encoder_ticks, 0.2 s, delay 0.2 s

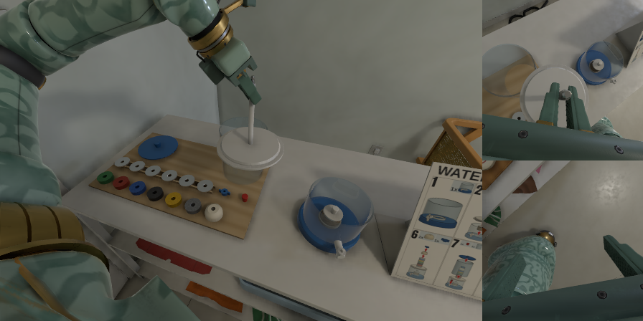R joints 21 80 -55 121 76 -72 74, 296 -386 737, 0 0 -100, -13 -99 0, 110. L joints 132 69 -95 121 -108 89 -1, 478 260 1163, 50 -26 -83, -48 -88 -1, 11. Torso joints 294. Base. Head 36 42. Camera 151 49 1336, 60 44 -67, 59 -81 0
2290,2953,1422,3421,2910,1225,2888,110,3551,2836,965,3424,824,3061,2042,11,294,0,0,2048,2460,2529

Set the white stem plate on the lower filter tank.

2290,2954,1422,3423,2911,1226,2888,110,3444,2755,950,3513,771,2917,2187,0,294,0,0,2048,2459,2530
